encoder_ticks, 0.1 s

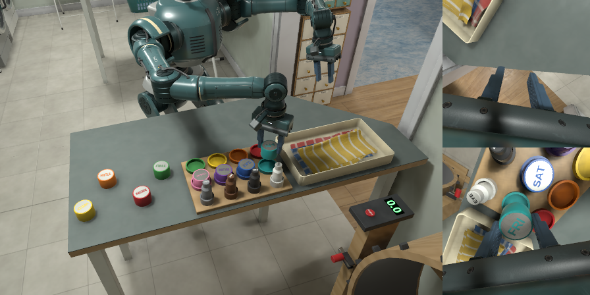R joints 94 32 -89 67 -88 94 -69, 580 -227 103, 0 -1 -100, -97 -23 0, 49. L joints 95 36 -82 91 83 -92 -38, 544 159 144, 24 -1 -97, -97 5 -25, 39. Torso joints 292. Base. Camera 1006 -916 822, -50 55 -67, 75 66 -2
3122,2417,1030,2808,1044,3121,1263,49,3124,2457,1110,3087,2989,1007,1614,39,292,0,0,2048

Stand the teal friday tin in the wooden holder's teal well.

3115,2418,1028,2809,1042,3114,1264,44,3124,2457,1110,3088,2989,1007,1614,39,292,0,0,2048
